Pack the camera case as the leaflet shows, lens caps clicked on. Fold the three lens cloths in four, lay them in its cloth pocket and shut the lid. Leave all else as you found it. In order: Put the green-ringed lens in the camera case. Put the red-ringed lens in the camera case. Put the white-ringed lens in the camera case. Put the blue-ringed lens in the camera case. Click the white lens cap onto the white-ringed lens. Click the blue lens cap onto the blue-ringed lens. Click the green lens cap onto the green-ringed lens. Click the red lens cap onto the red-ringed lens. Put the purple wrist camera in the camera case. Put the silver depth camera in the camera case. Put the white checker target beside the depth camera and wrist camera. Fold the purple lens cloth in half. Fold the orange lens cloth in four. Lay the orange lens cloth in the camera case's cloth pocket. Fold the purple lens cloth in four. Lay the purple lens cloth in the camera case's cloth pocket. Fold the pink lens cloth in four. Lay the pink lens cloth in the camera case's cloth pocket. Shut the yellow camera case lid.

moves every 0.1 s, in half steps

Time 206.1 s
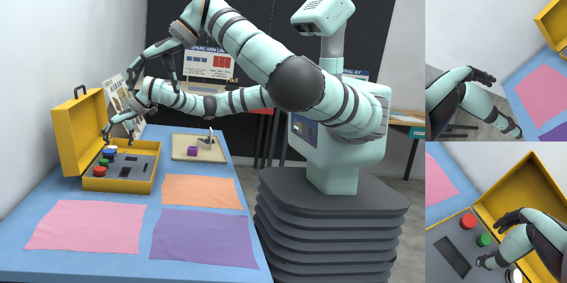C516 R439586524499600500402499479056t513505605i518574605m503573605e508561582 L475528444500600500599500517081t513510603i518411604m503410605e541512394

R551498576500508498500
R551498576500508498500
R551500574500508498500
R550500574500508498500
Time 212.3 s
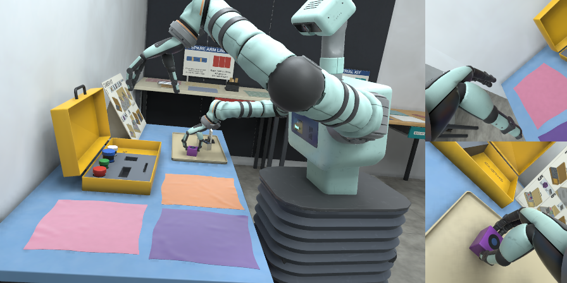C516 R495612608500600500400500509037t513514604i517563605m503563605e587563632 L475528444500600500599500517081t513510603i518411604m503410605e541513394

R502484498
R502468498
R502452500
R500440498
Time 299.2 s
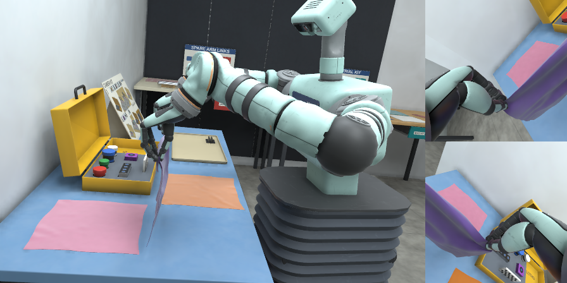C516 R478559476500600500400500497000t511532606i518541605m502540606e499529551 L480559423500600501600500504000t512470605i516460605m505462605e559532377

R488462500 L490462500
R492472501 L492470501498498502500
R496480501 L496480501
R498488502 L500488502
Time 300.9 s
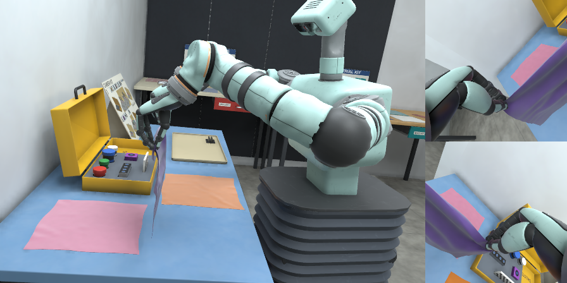C516 R476554476500600500400500496000t511532606i518541605m502540606e500525551 L478554423499600500600501504000t512470605i516460605m505462605e557529378

hold
hold
hold
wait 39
R501502504e500516500 L502502502
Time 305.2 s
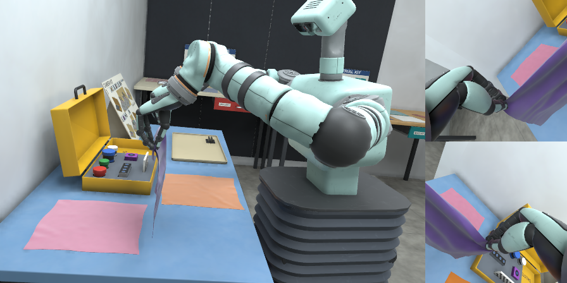C516 R476554476500600500400500496000t511532606i518541605m502540606e500525551 L478554423499600500600501504000t512470605i516460605m505462605e557529378

R499508504 L502508502
R500516502500498500500 L502516502
R500522502 L502522502500498498500
R499528504 L501528504
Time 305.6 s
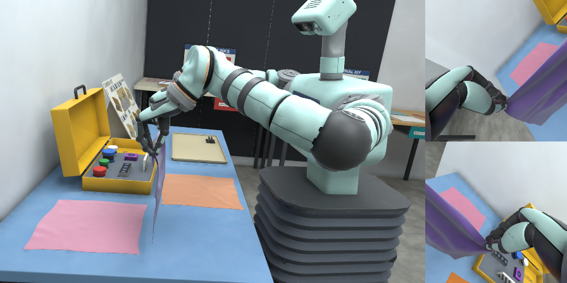C516 R475557476500600500400500495000t511532606i518541605m502540606e499529551 L478557423500600500600500505000t512470605i516460605m505462605e557531378

R499534504498498500500 L503532505
R506534503 L509532504
R513530504 L516530503500498500500
R521526506 L522526504
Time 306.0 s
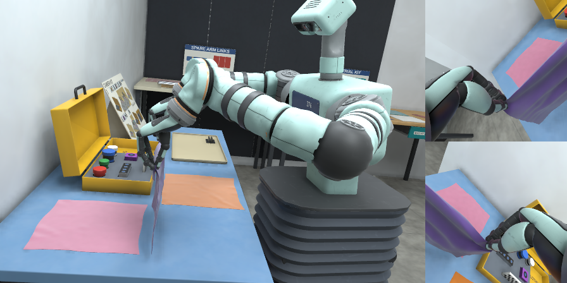C516 R476566476500600500400500494000t511532606i518541605m502540606e499535552 L479566423500600500600500506000t512470605i516460605m505462605e559534377

R528526505 L528524505
R530524505 L530524503
R531524506e500520500 L530524503
R532524504 L531524506
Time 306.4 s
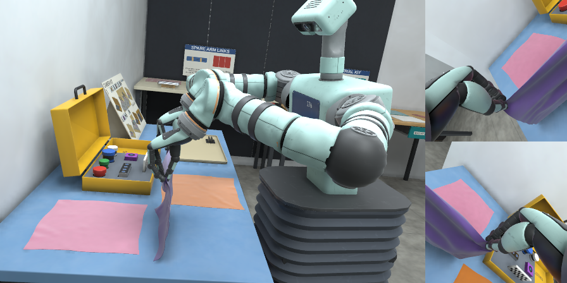C516 R482572477500600499400500494000t511532606i518541605m502540606e499538553 L486572424500600500600500506000t512470605i516460605m505462605e563536375

R530524503 L530524503
R530522505 L530522503
R531522506 L532522504
R532522504 L531522506
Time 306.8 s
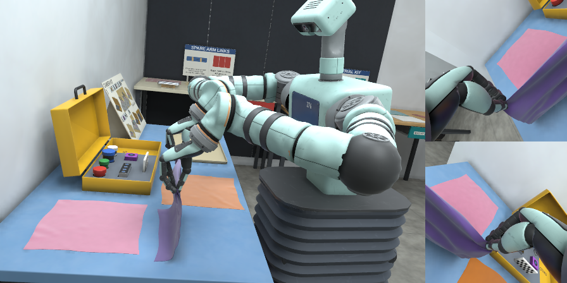C516 R489578477500600499400500494000t511532606i518541605m502540606e500540553 L492578424500600500600500506000t512470605i516460605m505462605e568537373

R530524503 L530522505
R530524505 L530524503
R531524506 L532524504
R532522504 L531522506
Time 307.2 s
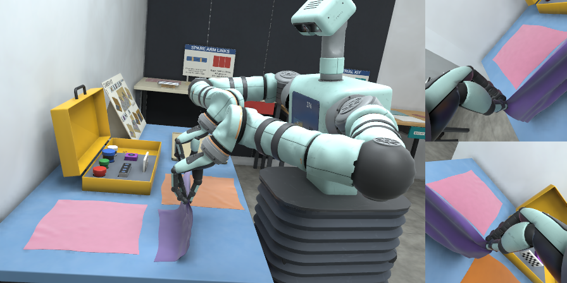C516 R495584478500600499400500494000t511532605i518541605m502540606e500542552 L499584425500600500600500506000t512470605i516460605m505462605e573538371

R532522504e505520495 L530522505
R530524505 L530524503
R530524505 L532524504
R532524504 L531522506
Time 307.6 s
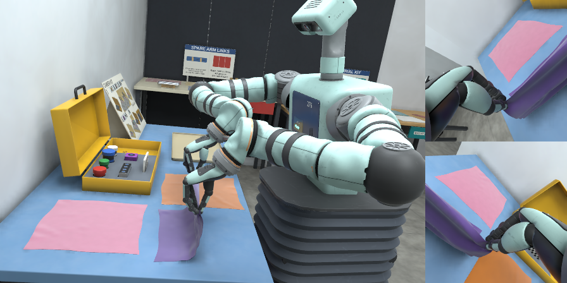C516 R501589478500600499400500494000t511532605i518540605m502541606e501546551 L504589425500600500600500506000t512470605i516460605m505462605e577539370

R530522503 L530522503
R526518505 L526520503
R522514504 L522514504
R518512503 L516510503
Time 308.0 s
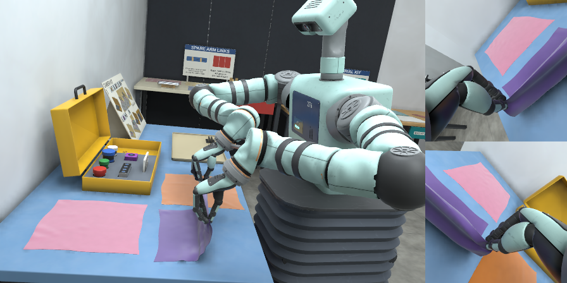C516 R507595478500600500400500494000t511532605i518540605m502541606e501547549 L511595425500600500600500506000t512470605i516460605m505462605e581540369

R512506502 L512506502
R508502503 L508502503
hold
hold
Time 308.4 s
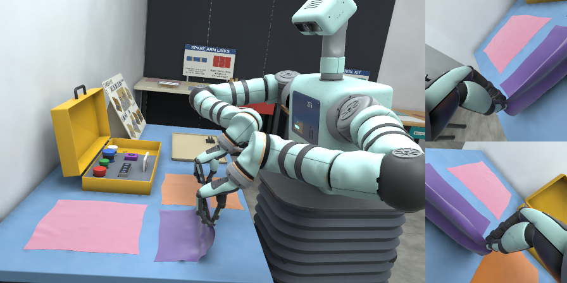C516 R509596478500600500400500494000t511532605i518540605m502541606e502548548 L512596426500600500600500506000t512470605i516460605m505462605e582541369

hold
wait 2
R498498502500498502500 L498498502500500502500
R492500501501498504500 L494500501499500504500
R488500500501498508500 L492500499499498506500
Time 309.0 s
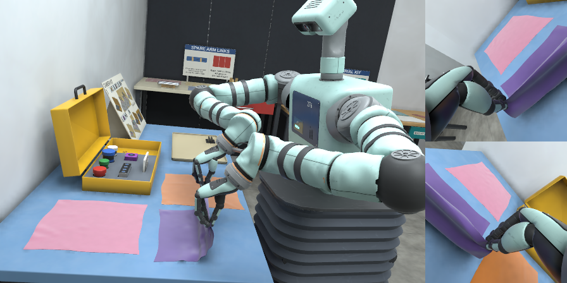C516 R507597478498600500400498493000t511532605i518540605m502541606e502548548 L511597425499600500600501507000t512470605i516460605m505462605e581541369

R484502499498498510500 L488502498500498510500
R478504498498498510500 L484504499500498512500
R474504497498496512500e503522507 L482504499498496512500
R474504497497496514500e505522507 L478506496497496514500
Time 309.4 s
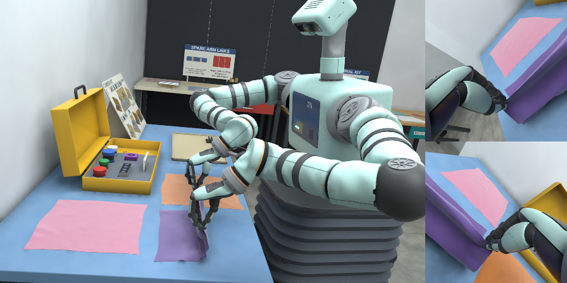C516 R502598477490599499401490491000t511532605i518540605m502541606e502551549 L507598424490599499599510509000t512470605i516460605m505462605e581545370

R476508498499496514500 L478508498497498514500
R476510498499498516500 L480510498497498516500
R478514500497500516500 L480512498499498516500
R478514500497500518500 L478514498499500516500
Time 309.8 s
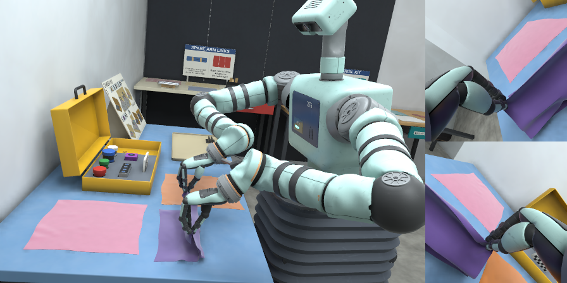C516 R495601476478598498403478490000t511532606i518539605m502541606e503554550 L501601424479598498597521510000t512470605i516460605m505462605e581551371

R480516500497500518500 L478516500497500518500
R480518500497500516500 L480516500497500518500
R480516500497500516500 L480516498497500518500
R482518499497498516500 L482518499499500516500
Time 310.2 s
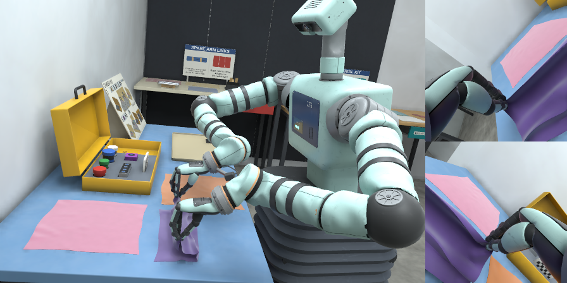C516 R490606476466594497406466490000t510532606i518539605m502541606e504557550 L495606423466594497594534509000t512470605i516460605m505462605e582558372

R484520499499498516500 L484520501499500514500
R487518502498500512500 L486518499497500514500
R489514502498500510500 L490516500498500510500
R492510501499500508500 L493510503499500508500
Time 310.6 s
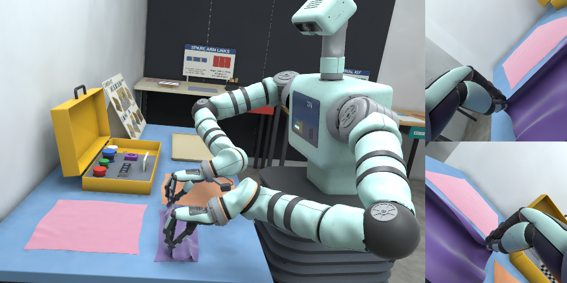C516 R487610476459591496410458490000t510532606i518539605m502541606e505559549 L492610423459591496591541509000t512470605i516460605m505462605e583565375

R496506501499500506500 L496506501499500506500
R500502502e504510501
L502498502
hold
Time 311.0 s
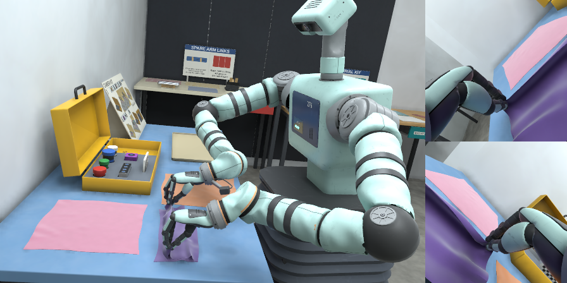C516 R486611475456590496411456490000t510532606i518539605m502541606e506561549 L491611423457590496590543509000t512470605i516460605m505462605e584566375

hold
hold
R506494503498500498500 L506494503500500498500
R511490504499500494500 L510490502501500496500
R515486505501500492500 L516484503501500492500
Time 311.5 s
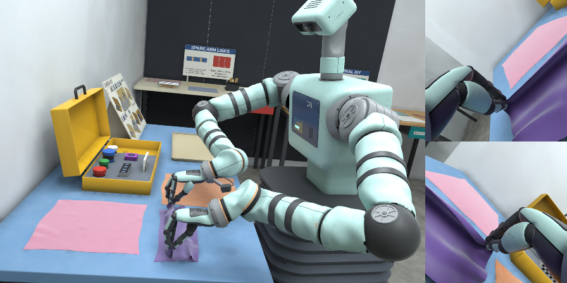C516 R487610476459591495409459490000t510532606i518539605m502541606e505561549 L493610423459591496591541509000t512470605i516460605m505462605e584565375

R522484504502500490500 L520482504500500490500
R526482505500500488500 L526480505500500488500
R530478505501500484500 L530478505501500484500
R531476506503502484500e498496502 L531476506501500482500
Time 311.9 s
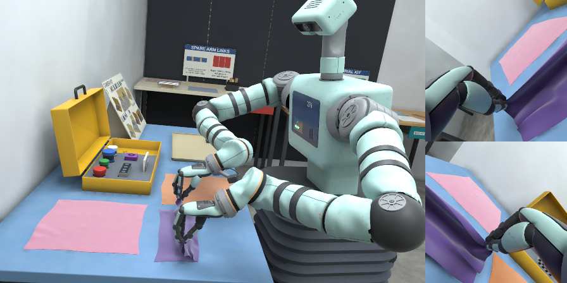C516 R493606476469595496406469490000t510532606i518539605m502541606e505562551 L499606423469595497595531510000t512470605i516460605m505462605e584560373

R531476508503502484500 L531476506501500484500
R531478506501500484500 L532478504503500484500
R533482506501500484500 L532478504503500484500
R535486506503500484500 L533484506501500486500e497466491
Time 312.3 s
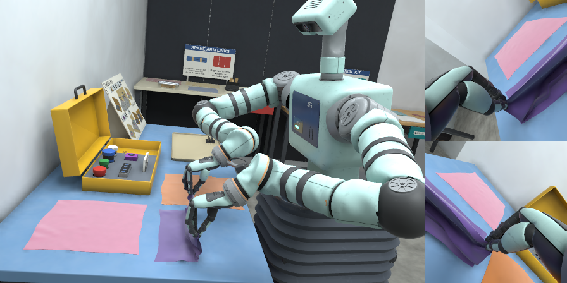C516 R501602477481598497402481490000t510532605i518539605m502541606e505561551 L506602424480598498597520510000t512470605i516460605m505462605e585552370

R535490506503500486500 L535490506501500486500
R535494506502500488500 L536494504501500486500
R537494507502500488500 L538494505501500486500
R540494505500500488500 L539496507503500486500
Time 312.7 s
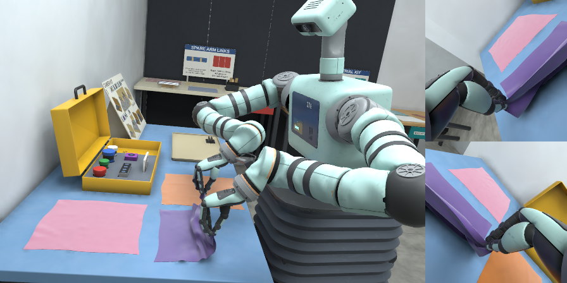C516 R509602478491600498401490490000t510532605i518539605m502541606e505562549 L515602425490600499599510510000t512470605i516460605m505462605e586546369

R537496507500500488500 L535496506502500488500e510492500
R531498506502502488500 L529498509500502490500e525550507
R526498505502500490500e497486491 L519496518499504492500e545644533
R520500504501500492500e495482493 L519498506501500492500e564706575
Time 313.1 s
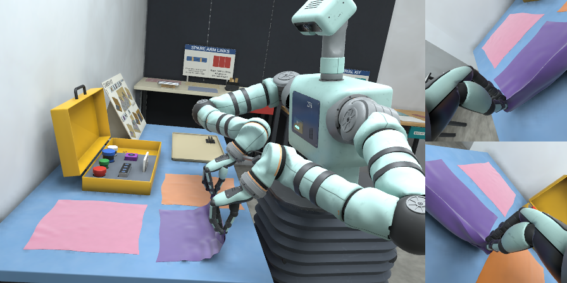C516 R515602479498600499401498490000t510532605i518539605m502541606e505560548 L520601427497600500600503508000t512470605i516460605m505462605e592559371

R514506503e497488495 L520508491501496494500e561662580
R509512504500500498500e498498498 L516518493498496498500e534576547
R506512503e502504500 L506516501
R502512502 L500512502
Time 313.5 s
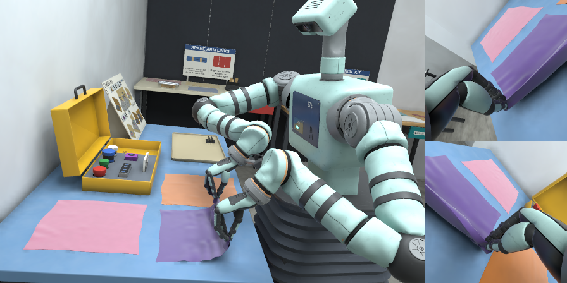C516 R517605479500600499401500490000t510532605i518539605m502541606e505559547 L523605426500600500599500510000t512470605i516460605m505462605e601581382

R502506502 L500506502
hold
hold
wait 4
R498498502500500502500 L498496502500500502500
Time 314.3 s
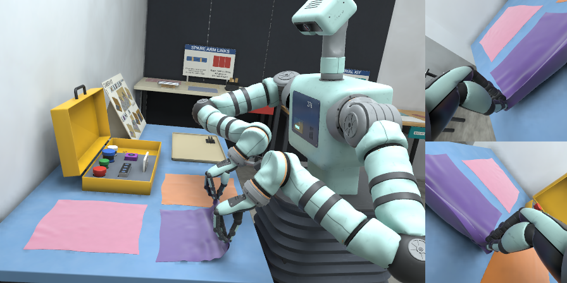C516 R517606479500600499401500490000t510532605i518539605m502541606e505559547 L523606426500600500599500510000t512470605i516460605m505462605e602582383

R496498501499500506500 L496498501499500506500
R491500503498500510500 L492500501498500510500
R490502500500500512500 L490500500497500514500
R486504499499500516500 L486502499497500516500
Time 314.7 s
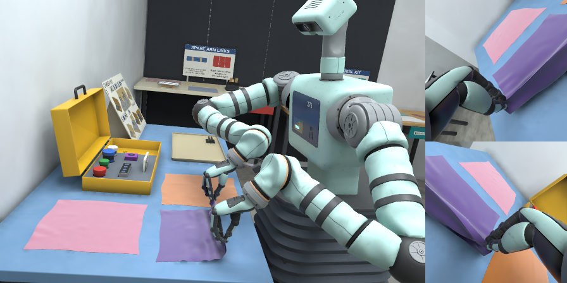C516 R515606478494600499401494490000t510532605i518539605m502541606e505560546 L520606426493600499599507510000t512470605i516460605m505462605e604583384

R482502501498500520500 L482504499497500518500
R482504501498500520500 L482504501498500520500
R480504500496500520500 L482504499498500520500
R480504500496500520500 L480504498496500520500
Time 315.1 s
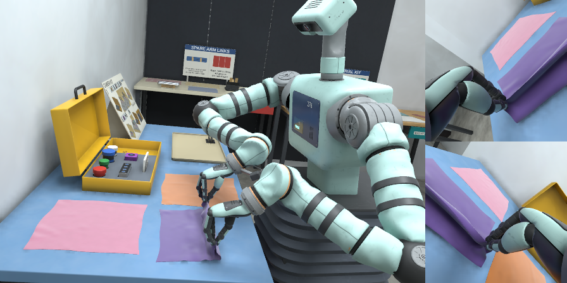C516 R510608478481598498402480490000t510532605i518539605m502541606e506561546 L516608425481598498598519510000t512470605i516460605m505462605e607586387

R480504500499500518500 L480504500496500520500
R478504500499500516500e506516503 L478504500497500518500
R478504500497500514500e508526512 L476502500499500514500
R476504500497500514500e508524512 L474502499499500514500
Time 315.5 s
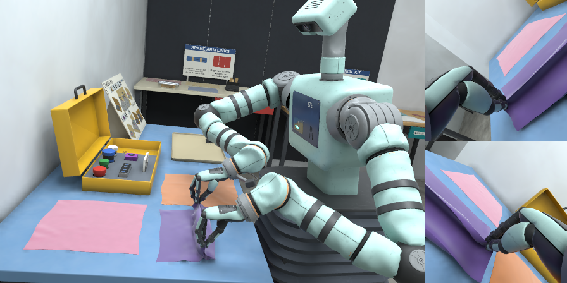C516 R505609477468595497406468490000t510532605i518539605m502541606e507564547 L510609425468595496594532510000t512470605i516460605m505462605e608589390

R474502499497500514500e508520510 L474502497497500514500
R474502499497500514500e506518509 L476502498498500512500
R474502499498498512500e504514509 L476502500498500512500
R474504499e503510509 L474502499499500508500
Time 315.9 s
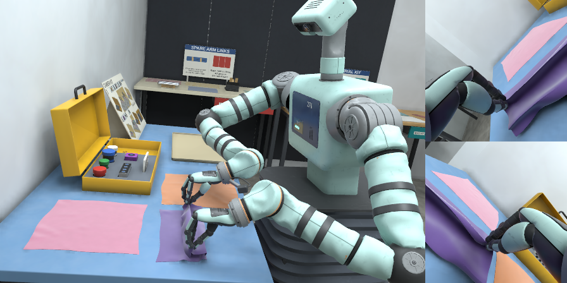C516 R498610477459591496409459491000t510532605i518539604m502541606e509569549 L504610424459591496591541509000t512470605i516460605m505462605e607592392

R474502499500500502500e503506509 L472502499
R474500499e503504509 L472502497
R474500499e501504508 L474500497
R478500500 L478498500
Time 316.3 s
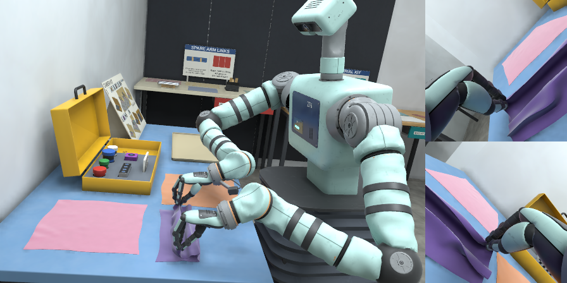C516 R491611476457590496410457491000t510532605i518539604m502541606e509570551 L496611423457590495590543509000t512470605i516460605m505462605e601593393

R482498501 L482498499
R486498499 L486498499
R492498501 L492498501
L498496502
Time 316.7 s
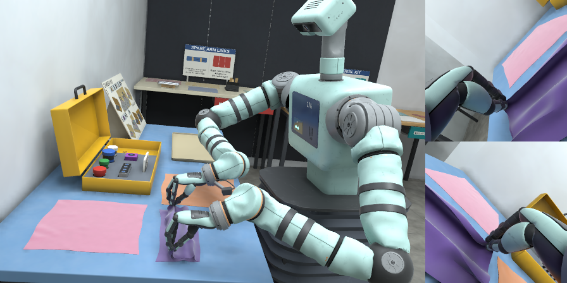C516 R487612476457590496410457491000t510532605i518539604m502541606e508568551 L493612423457590495590543509000t512470605i516460605m505462605e598593393

R500498502 L500496502
hold
hold
hold
R504498503 L504498503
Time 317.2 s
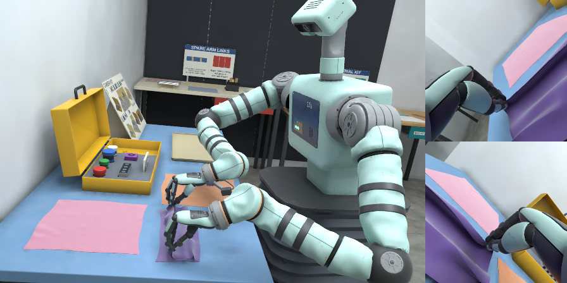C516 R487612476457590496410457491000t510532605i518539604m502541606e508568551 L493612423457590495590543509000t512470605i516460605m505462605e598593393

R504500503 L504502503
R504504503500500502500 L504504501
R504506503 L504504501
R506506503 L506506503
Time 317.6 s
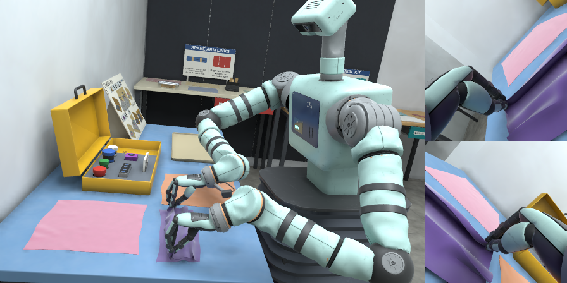C516 R488613476456590496411456491000t510532605i518539604m502541606e509569551 L493613423457590495590543509000t512470605i516460605m505462605e599593393

R506506503 L506506503
R506506503 L504506503
R506504503 L504506501
R504504503 L506504501
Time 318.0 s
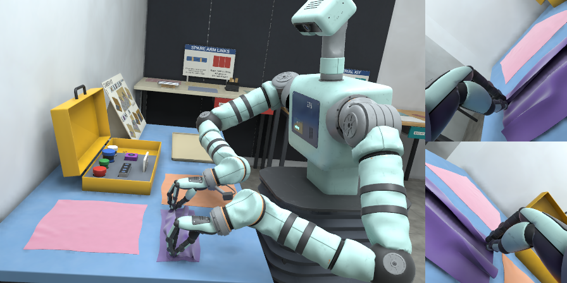C516 R489615476456590496411456491000t510532605i518539604m502541606e509570551 L494615423457590495590543509000t512470605i516460605m505462605e600594394

L504502503
R502500502 L502500502
hold
hold
hold
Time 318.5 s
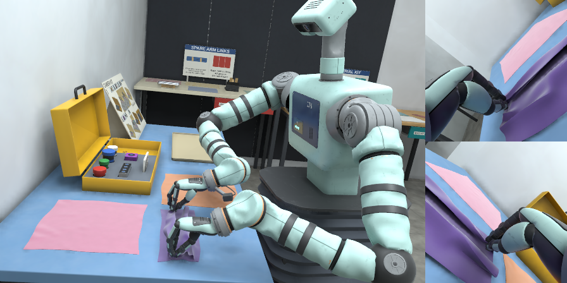C516 R489616476457590496411456491000t510532605i518539604m502541606e510571551 L494616423457590495590543509000t512470605i516460605m505462605e600594394

Rt504522491i498489495m502494497 L502498500502500502500t503478492i500509496m499505497
Rt503508496i500502499m501504499 Lt501491497i501495501m498495500
Rt502492499i500515502m500516500 Lt501506499i501485501m499482501
Rt502486499i499520501m500518499 Lt500512499i501481501m499480500
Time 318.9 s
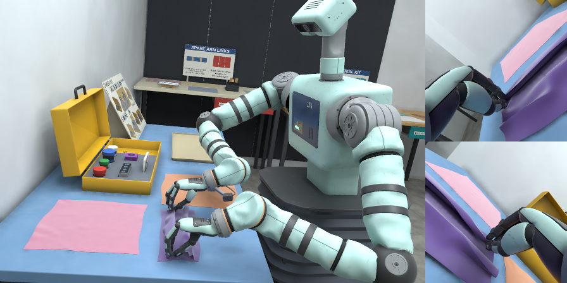C516 R489616476457590496411456491006t512530604i518547605m503550606e510571551 L494616423456590496589544510006t513471604i517452606m504452606e601594394

Rt502484500i499520500m500515500 Lt500515500i500481500m499484500
Rt501490500i499511499m501507500 Lt500510500i500490499m499491499
Rt500493500i500504500 Lt500508501i500497500m500496500
Rt500494501 Lt500507501
Rt500493501i500499500 Lt499507501i500501500
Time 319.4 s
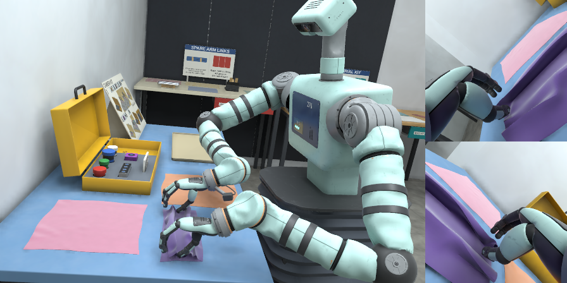C516 R489616476456590496411456491028t513520604i518561605m504561605e509571551 L494616423456590496589544510027t513479604i518439606m504439605e601594394

Lt499508501
Rt500493501
Rt500493501 Lt500508501
Rt500492501 Lt500508501
R502500502 Lt500509501
Rt500492501
R502498502 L502498502498500498500t499509501
R504492501t500492501 L502492502t499510501
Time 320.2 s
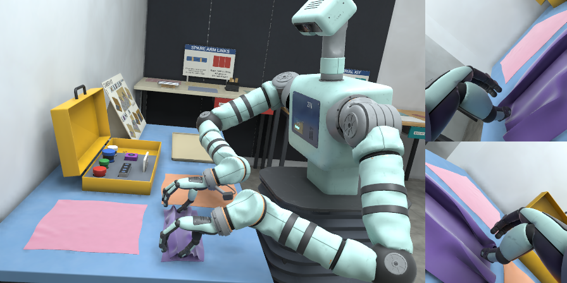C516 R489615476457590496411456491030t513518604i517560605m504561605e509571551 L494615423457590496590543509029t513481604i518440605m504439605e600594394

R504486501498500498500e496490501 L502486502501500496500
R506478501499500496500 L504478503501500494500
R506470503501500492500t500501500 L504470503499502492500t501499500
R503466505502500488500t500505499 L504464501500502490500t501494500
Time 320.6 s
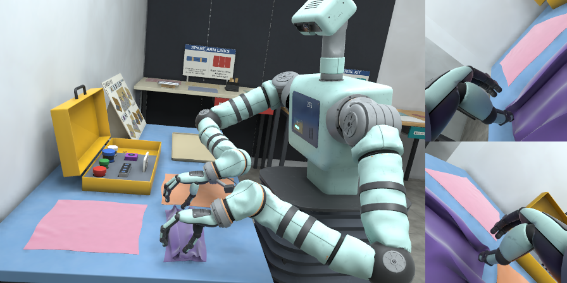C516 R490610476461592496408461490035t513513605i517560605m504561605e509569551 L495610423462592496592538509036t512488605i518440605m504439605e598592392

R501464506501500484500t500506499 L502464498501500484500t501493499
R501464506502500480500 L498464498502498480500
R499466508502500478500e486474508 L499466496502500478500
R498468510502500478500 L499466496502500478500
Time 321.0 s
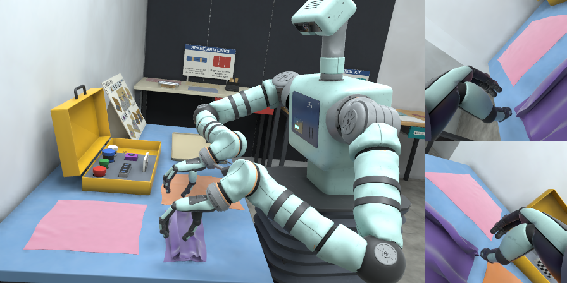C516 R490603477476597497403476490030t513518604i517560605m504561605e506565554 L495604422476597497597524509030t513482604i518440605m504439605e590587388

R499470508504500480500 L499468496502500480500
R499474506503500484500 L499474496501500482500
R499478506501500486500 L500478498503500486500
R499484506500500490500 L502482500502500490500
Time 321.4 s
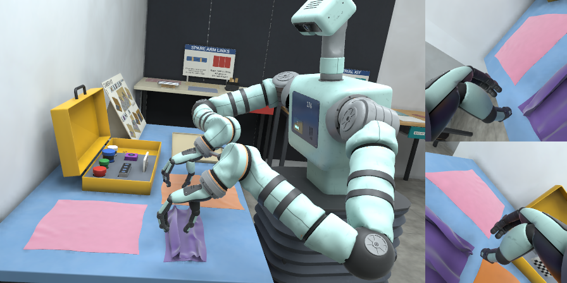C516 R489599478488599498401488490030t513518604i517560605m504561605e505561555 L495599421488599499599512510030t513482604i518440605m504439605e583582385

R501490504501500494500 L502488500501500494500
R502494502
hold
L502496502
hold
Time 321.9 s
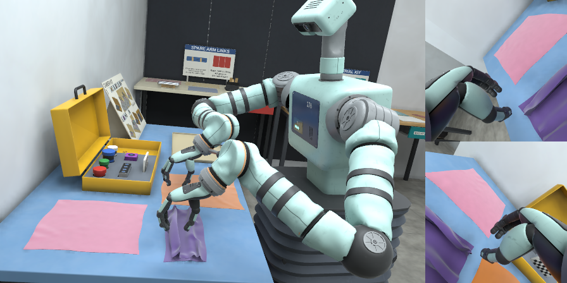C516 R489598478490599499401490490030t513518604i517560605m504561605e504560555 L495598421490600499599510510030t513482604i518440605m504439605e581581385

B500497499
B500489498
B500478496
L500494510498500500500 B499467494
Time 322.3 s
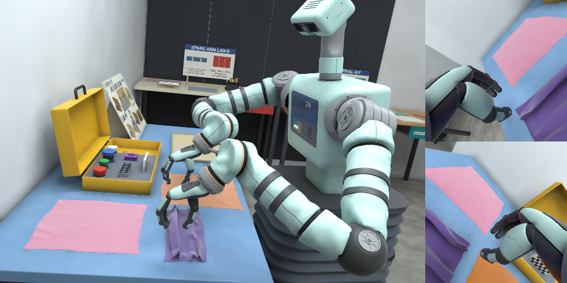C516 R489598483490599499401490490030t513518604i517560605m504561605e504560561 L494599425490600500599510509030t513482604i518440605m504439605e579581390

B499457492
B499449490
B498443488
B498439487
